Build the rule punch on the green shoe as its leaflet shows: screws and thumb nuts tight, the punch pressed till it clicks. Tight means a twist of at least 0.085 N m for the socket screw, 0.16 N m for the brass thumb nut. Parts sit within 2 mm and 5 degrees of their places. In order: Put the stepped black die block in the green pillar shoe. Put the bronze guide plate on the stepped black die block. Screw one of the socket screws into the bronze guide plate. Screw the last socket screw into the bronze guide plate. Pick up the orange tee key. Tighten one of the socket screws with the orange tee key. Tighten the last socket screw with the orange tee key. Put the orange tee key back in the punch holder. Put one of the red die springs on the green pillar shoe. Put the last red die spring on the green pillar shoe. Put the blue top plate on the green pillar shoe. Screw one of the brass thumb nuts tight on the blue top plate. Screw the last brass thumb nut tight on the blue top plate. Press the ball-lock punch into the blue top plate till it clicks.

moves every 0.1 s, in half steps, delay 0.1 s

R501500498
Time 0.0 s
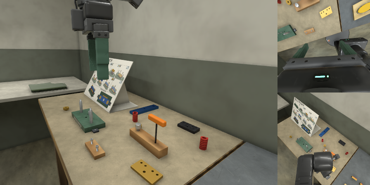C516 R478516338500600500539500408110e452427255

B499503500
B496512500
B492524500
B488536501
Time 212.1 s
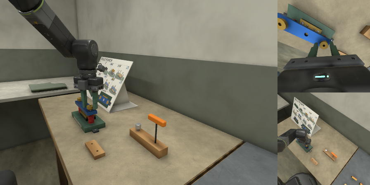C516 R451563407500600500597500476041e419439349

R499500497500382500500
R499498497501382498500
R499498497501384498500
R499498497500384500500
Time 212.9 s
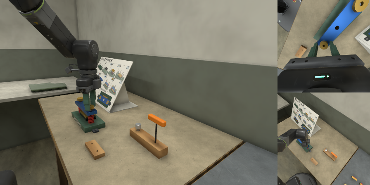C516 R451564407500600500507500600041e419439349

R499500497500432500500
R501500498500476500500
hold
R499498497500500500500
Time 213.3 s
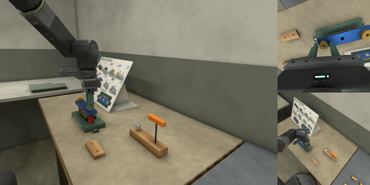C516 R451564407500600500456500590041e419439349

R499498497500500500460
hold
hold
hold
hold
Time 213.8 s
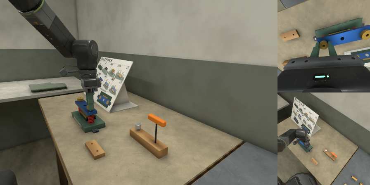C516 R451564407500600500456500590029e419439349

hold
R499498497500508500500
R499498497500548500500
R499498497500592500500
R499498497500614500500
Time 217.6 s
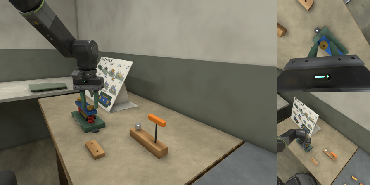C516 R451564407500600500400500504041e419439350

R499498497500408500500
R498498499500386500500
R498498499500382500500
R501500498500384500500
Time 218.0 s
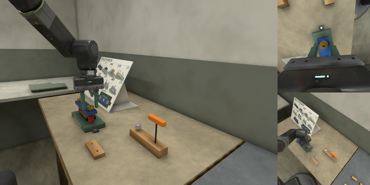C516 R451564407500600500418500443041e419439350

R501498498500384500500
R499498497500382500500
R499498497500382500500
R499500497500384500500
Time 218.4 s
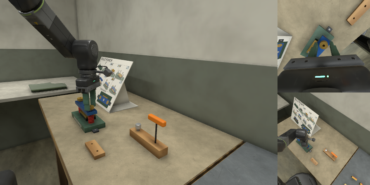C516 R451564407500600500491500400041e419439350

R501500498500384500500
R499498497500382500500
R499498497500382500500
R499498497500382500500
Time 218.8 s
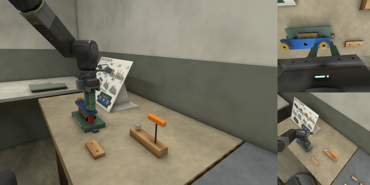C516 R451564407500600500578500437041e419439349

R501500498500384500500
R501498498500384500500
R499498497500382500500
R499498497500382500500
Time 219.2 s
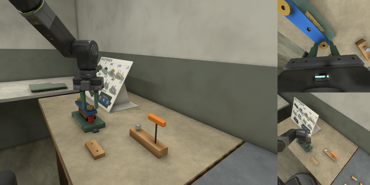C516 R451564407500600500600500508041e419439349

R499500497500382500500
R501500498500384500500
R501498498500384500500
R501498498501382498500
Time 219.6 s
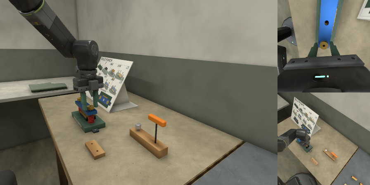C516 R451564407500600500558500582041e419439350

R499498497501382498500
R499498497500382500500
R498498499500390500500
R501500498500432500500
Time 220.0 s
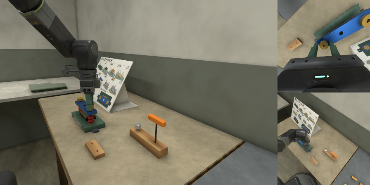C516 R451564407500600500466500594041e419439349

R499500497500476500500
hold
hold
R501498498500500500460
hold
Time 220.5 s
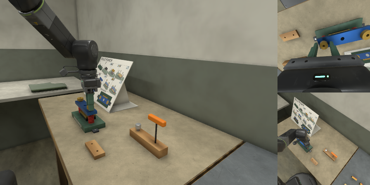C516 R451564407500600500456500590041e419439350

hold
hold
hold
hold
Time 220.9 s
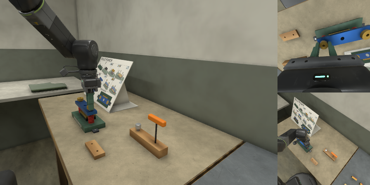C516 R451564407500600499456501590029e419439350

hold
hold
R499498497502526501500
R499500497502572501500
R499500497500606500500
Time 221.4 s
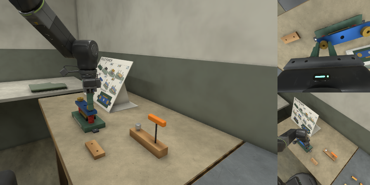C516 R451564407500600500469500595029e419439350

R499500497500616500500
R499500497500618500500
R499500497500618500500
R499500497500616500500
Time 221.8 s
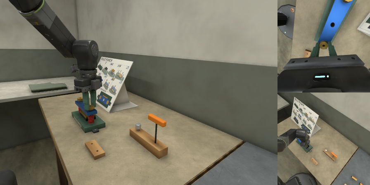C516 R451564407500600500552500585029e419439350

R499500497500616500500
R499500497500618500500
R499500497500618500500
R499500497500618500500
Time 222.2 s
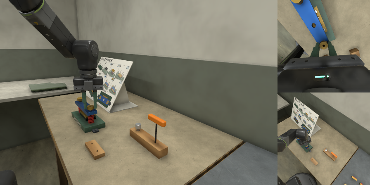C516 R451564407500600500599500515029e419439350

R499500497500618500500
R499500497500618500500
R499500497500616500500
R499500497500616500500
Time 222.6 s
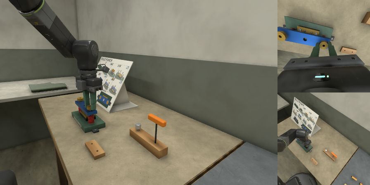C516 R451564407500600500575500434029e419439350

R499500497500618500500
R499500497500618500500
R499500497500618500500
R499500497500618500500
